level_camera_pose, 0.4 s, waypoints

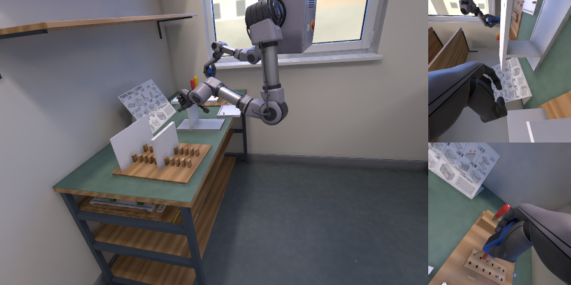R -70 392 1820, 1 100 0, -96 1 26, 35, tips 15 20 124, 22 69 126, 5 70 126, -13 68 122, -31 63 109. L -224 392 1146, -79 57 21, -10 21 -97, 6, tips 16 -31 108, 22 -62 110, 5 -43 74, -11 -40 66, -27 -38 59. Base. Camera 1417, -5 47 88, 99 11 0
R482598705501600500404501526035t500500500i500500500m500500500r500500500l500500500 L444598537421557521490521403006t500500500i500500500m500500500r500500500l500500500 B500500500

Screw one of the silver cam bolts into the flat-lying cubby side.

R482598705501600501404501527020t504541485i498477492m500487496r500494498 L444598537421557521490521403007t500501500
